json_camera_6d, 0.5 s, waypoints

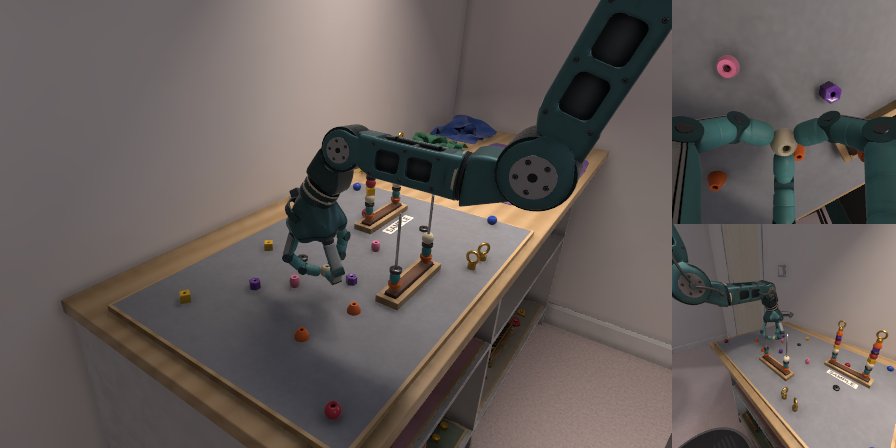R -15 88 841, 15 85 51, 98 -8 -17, 19, tips 0 -19 136, 16 9 136, -15 9 136. Base. Camera 510, 2 -90 -44
{"arm": {"position": [-0.015, 0.088, 0.841], "rotation": [0.105, -0.526, 0.844, 0.983, -0.075, -0.169], "gripper": 0.019, "thumb": [0.000, -0.019, 0.136], "index": [0.016, 0.009, 0.136], "middle": [-0.015, 0.009, 0.136]}, "base": [0.000, 0.000, 0.000]}

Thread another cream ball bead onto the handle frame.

{"arm": {"position": [0.051, -0.006, 0.794], "rotation": [0.106, -0.525, 0.844, 0.982, -0.079, -0.172], "gripper": 0.004, "thumb": [0.000, -0.017, 0.135], "index": [0.013, 0.007, 0.134], "middle": [-0.011, 0.006, 0.134]}, "base": [0.000, 0.000, 0.000]}
